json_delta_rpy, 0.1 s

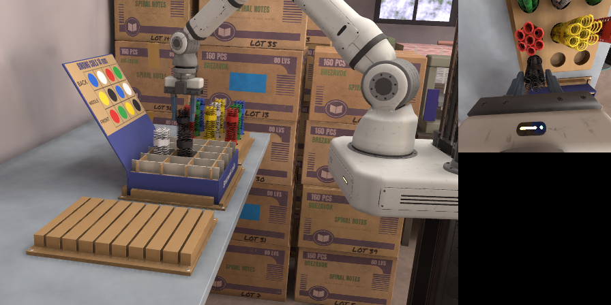R 572 -328 115, 0 1 -100, -98 19 0, 44. Base. Camera 458 1178 447, -2 -96 -28, -100 1 4

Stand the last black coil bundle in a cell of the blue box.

{"arm": {"grip": 0.32}}
